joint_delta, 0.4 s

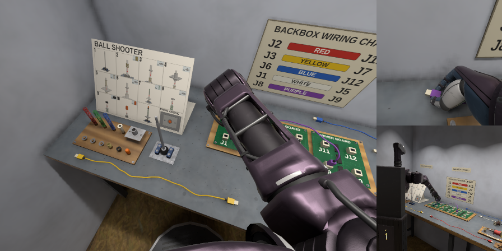R joints 83 -5 146 60 -12 -24 -76, 672 -268 835, 50 36 -79, 59 -81 0, 7, tips 13 24 104, 13 51 105, 6 36 62, -9 33 55, -18 33 50. Torso joints 709. Base. Camera 124 -16 1420, 58 -11 -81, -19 -98 0

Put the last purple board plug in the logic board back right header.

R506500501507496498501493t502522492i503481492m500500495r500500497l501501497 B500500500
